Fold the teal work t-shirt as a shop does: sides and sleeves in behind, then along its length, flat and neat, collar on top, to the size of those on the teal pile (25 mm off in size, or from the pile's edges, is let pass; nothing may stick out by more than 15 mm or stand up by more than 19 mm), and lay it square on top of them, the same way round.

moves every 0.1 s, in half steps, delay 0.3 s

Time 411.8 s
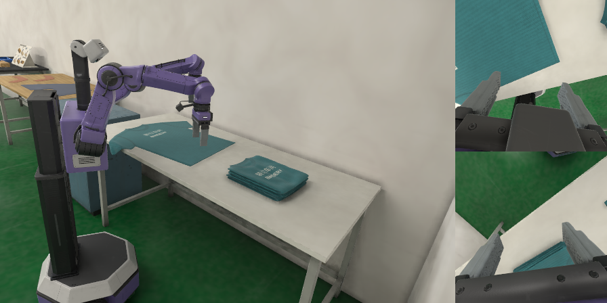C523 R486612543500600500455500589094e404551526 L460600647500600500546500411094e382577640

L500498498 B500500567
B500500561
B500500555
B500500549
R499500498 L500500498 B500500541
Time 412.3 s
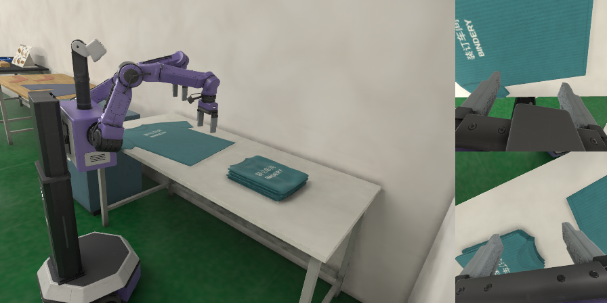C523 R488612582500600500433500574094e413551545 L435600676500600500567500426094e362577649

B500500533
R501500496 B500500525
L503500497 B500500518
R501500496 B500500509
hold
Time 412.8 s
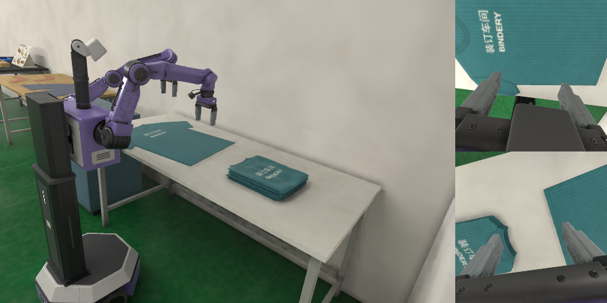C523 R484612603500600500423500564094e415550556 L419600689500600500577500436094e351577652

hold
hold
hold
L498500501
R499504504500492500500 L485502502500506500500
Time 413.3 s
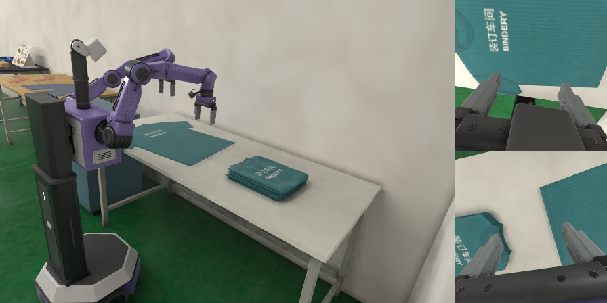C523 R483612605500600500422500563094e415550557 L417600690500600500578500437094e350578652

R498510508500484500500 L470506505500512500500
R495514513500478500500 L455510507500518500500
R492516515500474500500 L446512511500522500500
R494518517500470500500 L441514512500526500500
R493522519500466500497 L437516513500528500497
R495526519500464500500 L433520512500530500500
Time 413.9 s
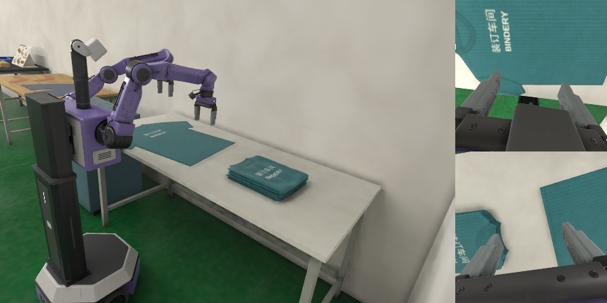C523 R483613607500600500417500556094e416551556 L413601691500600500573500432094e341568651

R493528521500462500497 L429522513500532500500
R493528521500460500500 L424526514500532500500
R492530523500458500500 L422528513500534500500
R492532523500458498500 L422532515500534500500
R492534523500456498500 L422536515500536500496
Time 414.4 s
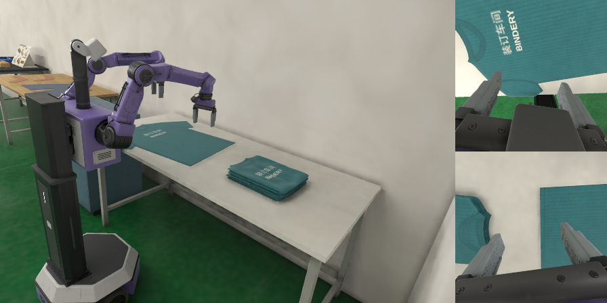C523 R482618610499600500406500534090e419552556 L399605694500600500558500418091e326559651

R492536523500456500500 L422538515500536500500
R492538523500454500496 L422542515500538502500
R492540523500454500500 L422544515500538502500
R493542521500454500500 L424548516500538502500
R493542521500456500500 L426550514500538500500
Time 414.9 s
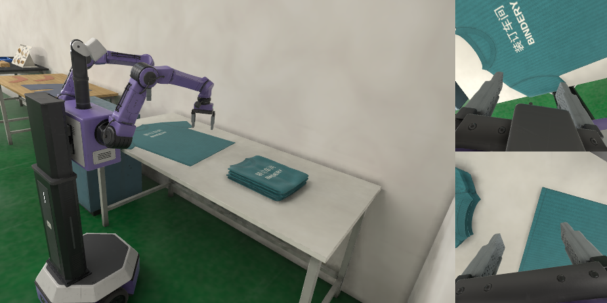C523 R480625615500600500400500503090e423553557 L383613697501600500536500407087e310555653

R493544521502456500500 L428552515500536500496e427516529
R493544519502456500500 L433554514500536500500e429522529
R496546517500458500496 L437554513500536500500
R496544517500460498500 L441556512500534502500
R496546516500460500500 L444556511500534502500
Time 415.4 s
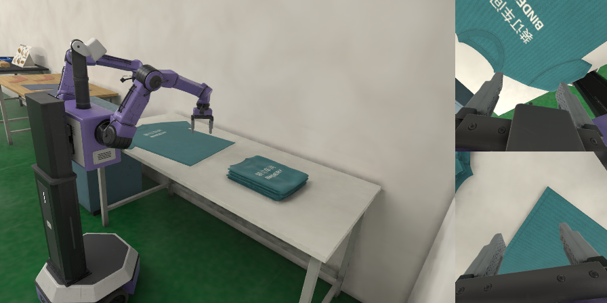C523 R479634620500600500404500471086e428556557 L368623700501600500509500400083e294557658

R494544515500462500500 L448558510500532502500
R495546513500464500500 L452556509500532500496
R495544511500466500500 L458556510500530500500
R498544510500466500497 L463556509500528500500
R498542510502468500500 L467556508500526500500
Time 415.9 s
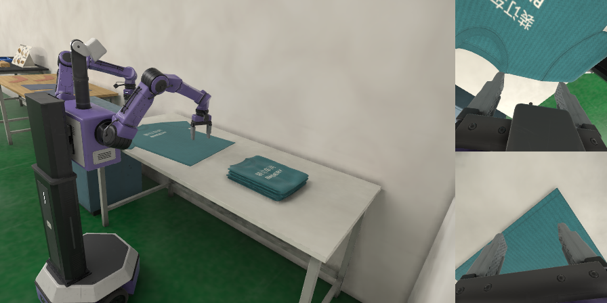C523 R478643623500600499417500445082e433559559 L356635703500600500484500401083e283563663

R498540510502472500500 L469558507500524500500e469534523
R498538508500474498500 L474558506500522500500e471534524
R499538506500476498500 L476556506500520500497e476532523
R497536505500478500500 L478556505500518500500e481530520
R499536504500480500497 L483554504500516500500
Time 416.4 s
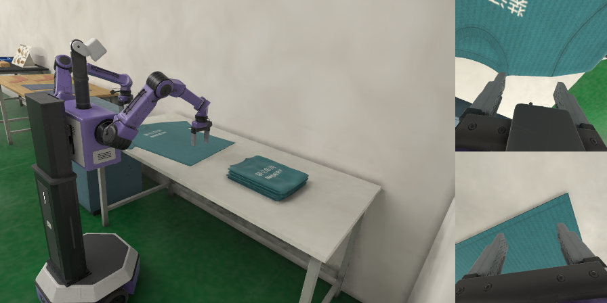C523 R477652625500600500432500427079e438563560 L348646705500600500466500406079e276570668

R499532504500482500500 L485550502502516500500
R499530504500484500500 L487546503502514500500
R498526501500486500500 L489542503500512500500
R498522501500488500500 L491536502500510500500
R500516502 L496524501
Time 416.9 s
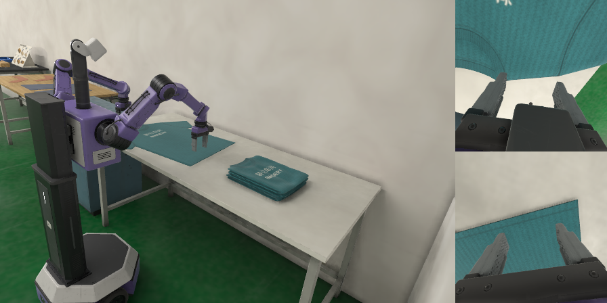C523 R477660626500600500443500418076e441566562 L344658706500600500454500411076e273575672

L498512500500504500500
hold
hold
hold
R500502500 L500502500
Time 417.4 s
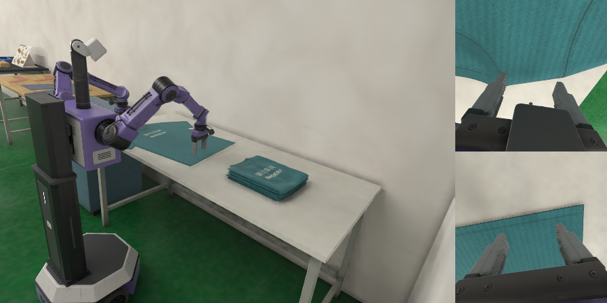C523 R477663627500600499449500414076e442567563 L343663706500600500449500414076e273577673

R500506500 L502506499
R498510501 L502510499
R498512501 L505512497
R498514501 L505514497
R500514502 L503514497
R500514500 L502514499
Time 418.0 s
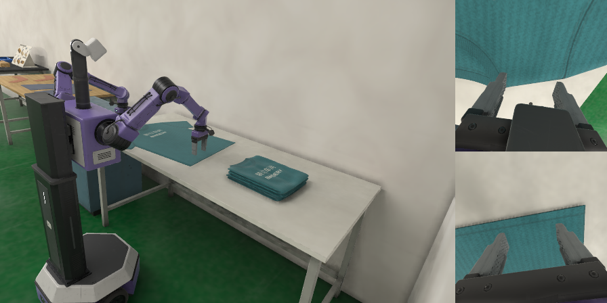C523 R477665627500600499449500414076e442567563 L344665706500600500449500414076e273577674

R500514500 L500514500
R500514500 L500516500
R500516500 L500516500
R500516500 L500516500
R500516500 L500514500e499510506
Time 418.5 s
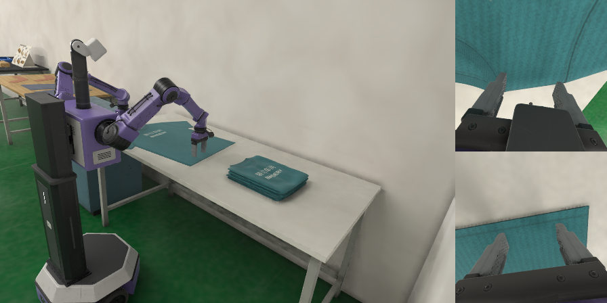C523 R476668627500600499449500414076e443568564 L344668706500600500449500414076e274578674

R500514500 L500514500
R500514500 L500514500
R500514500 L500514500
R500514500 L500514500
R500514500 L500514500
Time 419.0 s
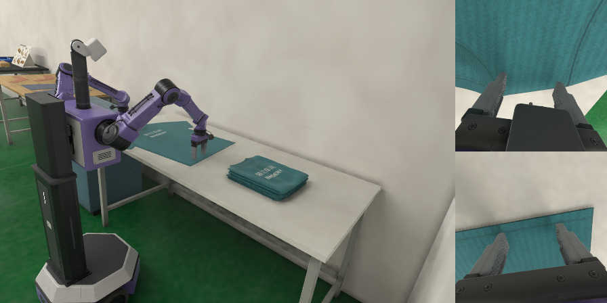C523 R476671627500600499449500414076e444570565 L344671706500600500449500414076e275579676

R500514500 L500514500
R500512500 L498512500
R500510500 L498510500
R500510500 L500510500
R498510500 L500510500
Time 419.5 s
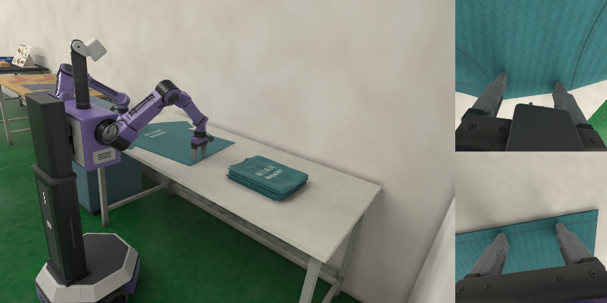C523 R476674627500600499449500414076e444571566 L344674706500600500449500414076e275580677

R500510500500500500497 L500508500500500500497
R500510500500500500509 L500510500500500500496
R500500500 L500500500
L500500500500500500503
hold
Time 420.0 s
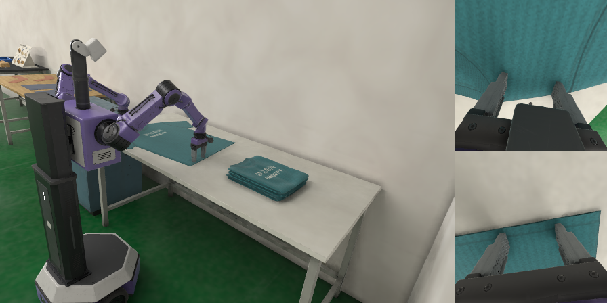C523 R476675627500600500449500414075e445571567 L344675706500600500449500414072e276581677

R500500500
hold
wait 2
R500502500
R500504500 L500504500
hold
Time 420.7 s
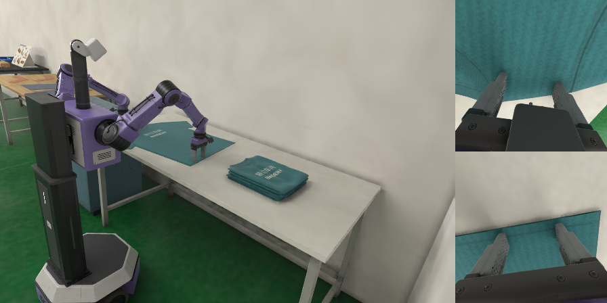C523 R476675627500600500449500414075e445571567 L344675706501600500449501414075e276580677

R500504500
R500506500 L500506500
hold
R500506500500500500490 L500506500500500502490
R500506500500500500490 L500506500500500502490
R500506500500500500490
R500506500500500500504 L500506502500500500503
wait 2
R500506502500500502490 L500506500500500500491
